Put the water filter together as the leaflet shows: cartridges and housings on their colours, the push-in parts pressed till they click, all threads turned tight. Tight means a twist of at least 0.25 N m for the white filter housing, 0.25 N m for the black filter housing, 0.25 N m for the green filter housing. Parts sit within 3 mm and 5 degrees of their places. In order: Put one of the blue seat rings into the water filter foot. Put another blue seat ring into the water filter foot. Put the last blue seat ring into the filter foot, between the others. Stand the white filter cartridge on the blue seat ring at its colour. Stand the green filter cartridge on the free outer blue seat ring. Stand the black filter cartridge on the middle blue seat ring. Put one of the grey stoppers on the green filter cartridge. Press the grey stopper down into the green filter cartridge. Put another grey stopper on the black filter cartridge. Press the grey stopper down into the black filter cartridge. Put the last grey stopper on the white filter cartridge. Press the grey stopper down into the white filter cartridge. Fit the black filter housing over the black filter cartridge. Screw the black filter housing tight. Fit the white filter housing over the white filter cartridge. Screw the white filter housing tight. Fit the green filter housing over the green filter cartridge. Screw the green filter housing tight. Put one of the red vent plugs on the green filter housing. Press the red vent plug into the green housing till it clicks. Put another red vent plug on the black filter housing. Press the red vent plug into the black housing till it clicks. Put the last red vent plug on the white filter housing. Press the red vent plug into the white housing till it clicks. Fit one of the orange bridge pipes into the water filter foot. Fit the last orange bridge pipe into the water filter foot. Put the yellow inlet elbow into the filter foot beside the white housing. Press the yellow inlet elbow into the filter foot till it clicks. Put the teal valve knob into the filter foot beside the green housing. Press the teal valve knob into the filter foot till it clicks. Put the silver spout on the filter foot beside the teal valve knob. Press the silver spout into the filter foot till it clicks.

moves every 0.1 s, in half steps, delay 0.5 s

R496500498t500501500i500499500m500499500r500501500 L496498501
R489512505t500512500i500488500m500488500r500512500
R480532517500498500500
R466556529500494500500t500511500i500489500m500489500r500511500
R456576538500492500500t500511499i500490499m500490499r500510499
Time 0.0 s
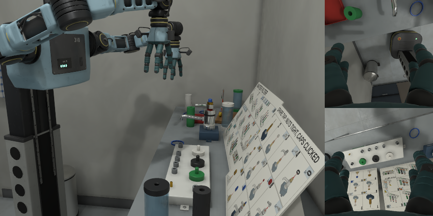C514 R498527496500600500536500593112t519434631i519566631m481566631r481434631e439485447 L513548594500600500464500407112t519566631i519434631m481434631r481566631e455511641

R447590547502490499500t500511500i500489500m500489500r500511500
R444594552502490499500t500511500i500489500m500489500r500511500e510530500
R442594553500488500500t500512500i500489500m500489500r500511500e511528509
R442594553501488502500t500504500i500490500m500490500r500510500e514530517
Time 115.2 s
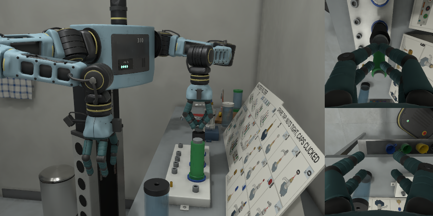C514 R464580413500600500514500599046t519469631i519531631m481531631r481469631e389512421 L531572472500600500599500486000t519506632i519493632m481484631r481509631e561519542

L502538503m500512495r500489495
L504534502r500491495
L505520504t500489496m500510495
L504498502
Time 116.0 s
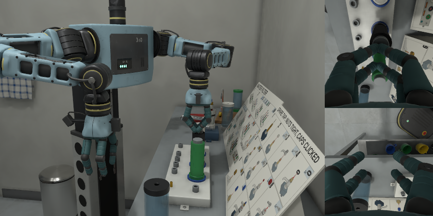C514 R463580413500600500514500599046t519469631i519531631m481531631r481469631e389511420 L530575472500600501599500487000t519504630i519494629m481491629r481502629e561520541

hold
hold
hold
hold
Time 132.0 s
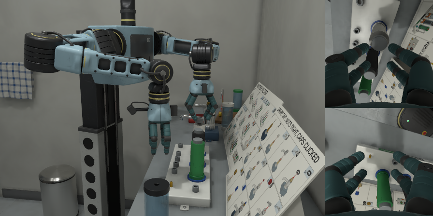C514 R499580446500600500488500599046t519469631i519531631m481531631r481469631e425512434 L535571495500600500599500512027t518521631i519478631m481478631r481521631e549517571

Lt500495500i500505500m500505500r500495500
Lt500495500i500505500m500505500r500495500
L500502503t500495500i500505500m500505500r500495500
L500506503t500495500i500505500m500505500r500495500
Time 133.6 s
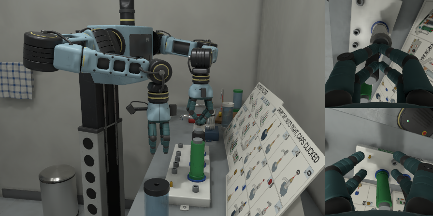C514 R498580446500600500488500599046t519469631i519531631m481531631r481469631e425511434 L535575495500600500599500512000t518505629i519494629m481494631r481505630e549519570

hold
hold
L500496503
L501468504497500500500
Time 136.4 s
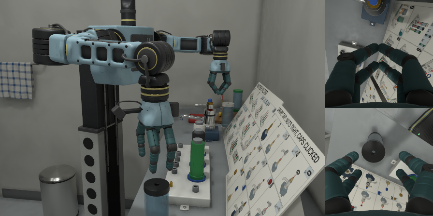C514 R498568393500600502463498593066t519459631i519541631m481540631r481459631e433507432 L563558554500600498599500512000t518506631i519493631m481493630r481506630e556513633

R498498501 L539534597
L529532575m500503499r500497499
L517520544t500499499i500503498m500503499
hold
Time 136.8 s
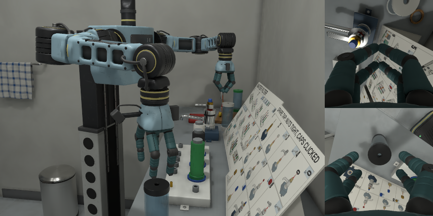C514 R498568391500600501463499593066t519459631i519541631m481540631r481459631e433507432 L572561573500600499599500512000t518506631i519493631m481493630r481506630e548513647

hold
L498500501
hold
hold
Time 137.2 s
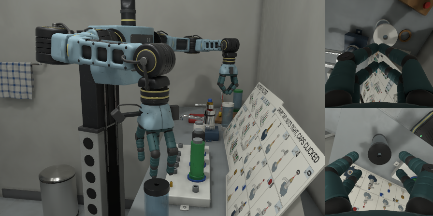C514 R498568391500600500463500593066t519459631i519541631m481540631r481459631e433507432 L580568592500600499599500512000t518506631i519493631m481493630r481506630e539513658

hold
R498498504
R499498506
Li500504499
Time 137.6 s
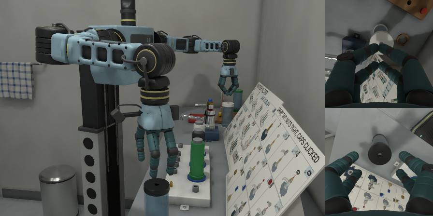C514 R498568391500600500463500593066t519459631i519541631m481540631r481459631e433507432 L581568594500600500599500512000t518506630i519493630m481493630r481506630e539513658

hold
Lm500504499r500496499
hold
Lt500498499
R498512504
R501532504
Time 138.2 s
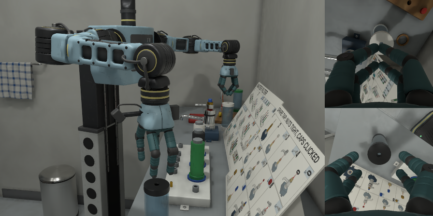C514 R498568392500600500463500593066t519459631i519541631m481540631r481459631e433507432 L581568594500600500599500512000t518506630i519493631m481493630r481506630e539513658

R502552506
R501562504
R501558504
R500548503
R498532501
R498516501
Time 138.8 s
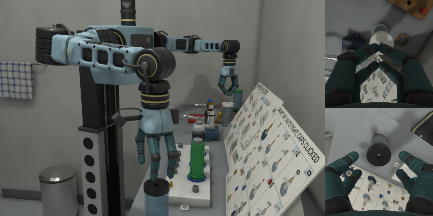C514 R498572392500600500463500593066t519459631i519541631m481540631r481459631e433508432 L581568594500600500599500512000t518506630i519493631m481493631r481506631e539513658

hold
Lr500497498
hold
hold
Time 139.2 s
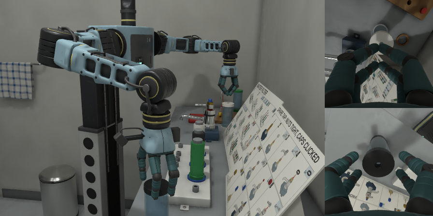C514 R499583392500600500463500593066t519459631i519541631m481540631r481459631e435509431 L581568594500600500599500512000t518506630i519493631m481493631r481506631e539513658

Rt500512500i500487500m500488500r500512500 Lm500503498
hold
Rt500512500i500488500m500488500r500512500
Rt500508500i500492500m500492500r500508500
Rt500509498i500487497m500487497r500514497
R497496502t500520494i500469489m500469489r500531489
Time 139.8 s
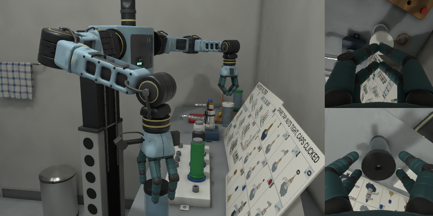C514 R499583392500600500463500593065t519459631i519541631m481540631r481460631e435509431 L581568594500600500599500512000t518506630i519493631m481493631r481507630e539513658

R497484502t500530487i500455477m500455477r500544477
R498466504500496500500i500455476m500455476r500544476
R503440510500488500500
R506416523500480500500 Li500503498
R513398542500472500500r500542477
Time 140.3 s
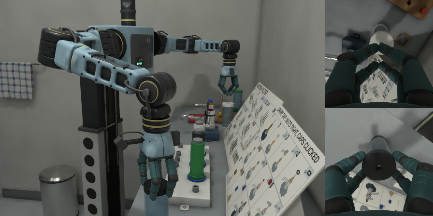C514 R499583392500600500463500593041t519472631i519529631m481529631r481472631e435509431 L581568594500600500599500512000t518506630i519493631m481493630r481506630e539513658

R518392561500468500500
R523396577500464500500
R529404590500464500500
R533414599500464500500e513478501
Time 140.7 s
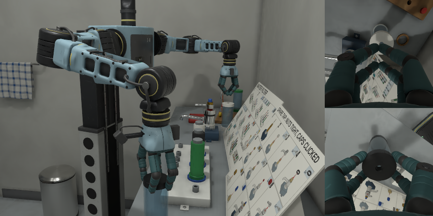C514 R499578393500600500460500592038t520474630i519528631m481528631r481473631e434509431 L581568594500600500599500512000t518506630i519493631m481493630r481506630e539513658

R536422607500464500500e519472499
R537430611501464502500
R538436616501464502500
R540444619503464500500
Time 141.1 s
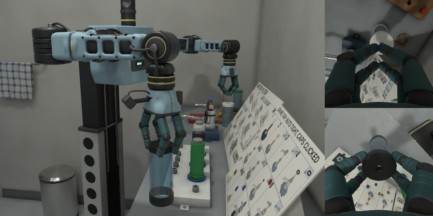C514 R503558404500600500441501581038t520474630i519528631m481528631r481473631e431507432 L581568594500600500599500512000t518506630i519493630m481493630r481506630e539513658

R543450619503464500500
R544456621503464500500
R545462623502464499500e566456507
R544470625502464499500e570454512
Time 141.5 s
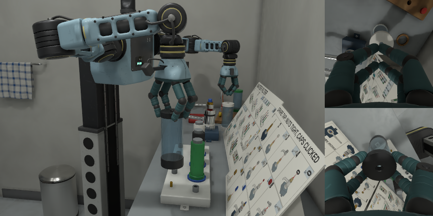C514 R510544422500600499425501566038t520474630i519528631m481528631r481473631e435502432 L581568594500600500599500512000t518506630i519493630m481493630r481506630e539513658

R546478627502462499500e579454518
R547492626503464500500e584460522
R545506620503466500500e585466526
R536526597503470500500
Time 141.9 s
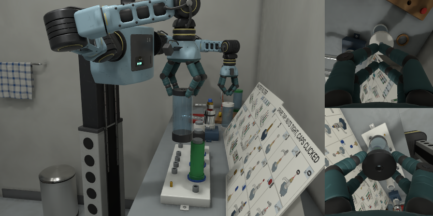C514 R518536443500600499412500548038t520474630i519528631m481528631r481473631e445496432 L581568594500600500599500512000t518506630i519493630m481493630r481506630e539513658

R524538569502476499500
R511530536
R503516515
R498504504502498499500
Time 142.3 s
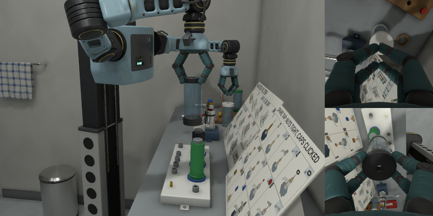C514 R525532462500600499405501530038t520474630i519528631m481528631r481473631e455489434 L581568594500600500599500512000t518506630i519493630m481493630r481506630e539513658

hold
hold
hold
hold
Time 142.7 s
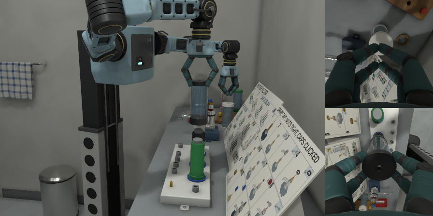C514 R531538476500600499401500515038t520474630i519528631m481528631r481473631e465487437 L581569594500600500599500512000t518506630i519493630m481493630r481506630e538513658

Li500504499
R496498498
hold
Rt499527489i501456475m501456475r501542477
Ri501456475m501456475r501542477
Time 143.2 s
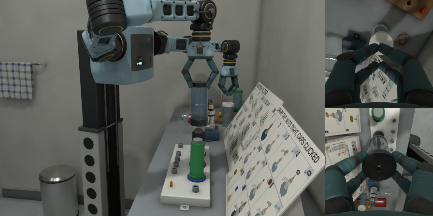C514 R531538476500600499401500514038t520474630i519528631m481528631r481473631e466488437 L581568594500600500599500512000t518506630i519493630m481493630r481506630e538513658

Ri501456476m501456476r501542478
Ri501456476m501456476r501542477
R500506500501500502500i501456476m501456476r501542477
R502518503502500503500i501456476m501456476r501542477
R503528505i501456476m501456476r501542477
R502530503i501456476m501456476r501542477
R498536501i501456476m501456476r501542477
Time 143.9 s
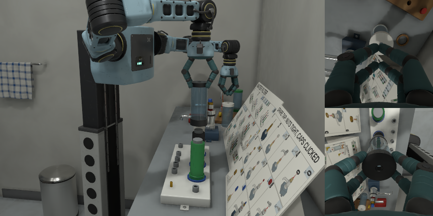C514 R531538476500600500401500514038t520474630i519528631m481528631r481473631e465488437 L581568594500600500599500512000t518506630i519493631m481493630r481506630e538513658

R497546500i501456476m501456476r502542477
R496558498i502456476m502456476r502542477
R497568500i502456476m502456476r502542477e504520495
R497574500i502456476m502456476r502542477e508522497
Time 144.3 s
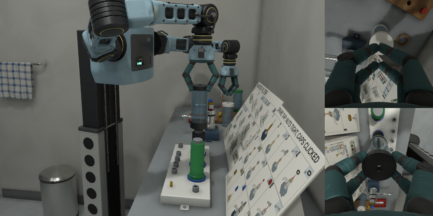C514 R532542477499600501401499514038t520474630i519528631m481528631r481473631e467489437 L581568594500600500599500512000t518506630i519493631m481493630r481506630e538513658

R497576500i502456476m502456476r502542477e508522497
R496572501i502456476m502456476r502542478e509520499
R496562501i502456476m502456476r502542478
R496548501i502456476m502456476r502542478
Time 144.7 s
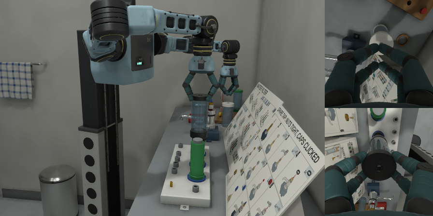C514 R532551477499600500401499514038t520474630i519528631m481528631r481473631e467492436 L581568594500600500599500512000t518506630i519493631m481493630r481506630e538513658

R497534500i502456476m502456476r502542478
R498524501i502456476m502456476r502542478 Lm500504499
R498520501i502456476m502456476r502542478
R497514500t498527490i502456476m502456476r502542478
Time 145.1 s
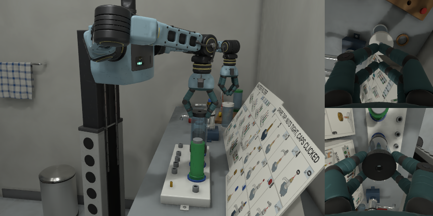C514 R532566477498600501401498514038t520474630i519528631m481528631r481473631e469496436 L581568594500600500599500512000t518506630i519493631m481493630r481506630e538513658

R497508500i502456476m502456476r502542478
Ri502456476m502456476r502542478
Ri502456475m502456476r502542477
Ri502456476m502456476r502542477
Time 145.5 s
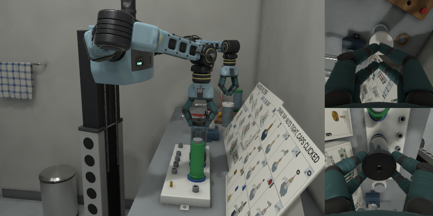C514 R532572477499600501401499514038t520474630i519528631m481528631r481473631e470499436 L581568594500600500599500512000t518506630i519493631m481493630r481506630e538513658

Ri502456476m502456476r502542477
R498502501500508500500i502456476m502456476r502542477
R498504501500524500500i502456476m502456476r502542477
R498504501500554500500i502456476m502456476r502542478
R498504501500586500500i502456476m502456476r502542478
R497504500502610499500i502456476m502456476r502542478e497496500
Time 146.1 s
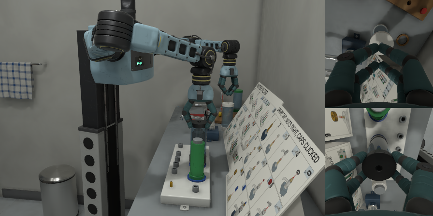C514 R532572477499600501401499514038t519474630i519528631m481528631r481473631e470499436 L581568594500600500599500512000t518506630i519493631m481493630r481506630e539513658

R497504500502622499500i502456476m502456476r502542478
R497504500500626500500i502456476m502456476r502542478
R497504500501626502500i502456476m502456476r502542478e501496502
R497504500500626500500i502456476m502456476r502542478
